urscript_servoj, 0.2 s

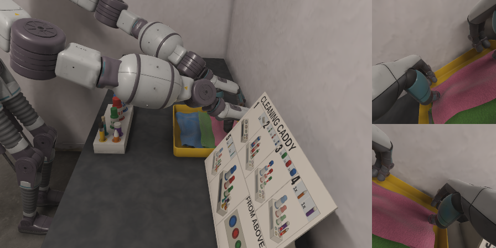R joints 80 38 -82 54 44 -24 43, 978 -376 45, 27 1 -96, 96 -2 27, 28, tips 21 34 153, 30 82 155, 6 82 154. L joints 81 -8 -84 33 18 -43 71, 968 -177 40, 27 0 -96, -96 1 -27, 29, tips 21 -33 153, 30 -82 154, 6 -83 155. Torso joints 529. Base. Camera 716 -1167 611, 6 84 -54, 100 -4 6
servoj([1.3940, 0.6665, -1.4361, 0.9423, 0.7662, -0.4163, 0.7563]) # right
rq_move(195) # right
set_thumb([0.021, 0.034, 0.153]) # right
set_index([0.030, 0.082, 0.155]) # right
set_middle([0.006, 0.082, 0.154]) # right
servoj([1.4156, -0.1457, -1.4668, 0.5682, 0.3138, -0.7556, 1.2333]) # left
rq_move(193) # left
set_thumb([0.021, -0.033, 0.153]) # left
set_index([0.030, -0.082, 0.154]) # left
set_middle([0.006, -0.083, 0.155]) # left
set_torso([0.529])
set_base([0.000, 0.000, 0.0000])

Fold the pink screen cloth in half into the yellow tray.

servoj([1.3840, 0.6572, -1.4229, 0.9282, 0.7304, -0.3994, 0.7750]) # right
servoj([1.4135, -0.1598, -1.4727, 0.5363, 0.2882, -0.7309, 1.2525]) # left
rq_move(195) # left
set_middle([0.006, -0.082, 0.155]) # left
set_base([0.000, 0.000, 0.0001])
